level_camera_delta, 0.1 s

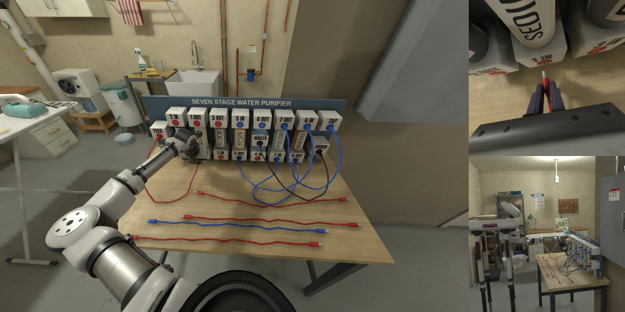R -177 531 577, 2 91 42, 100 0 -5, 13. Base. Camera 589, 0 65 76, 100 0 0

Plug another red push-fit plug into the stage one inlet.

R507498510500500500487 B500500500
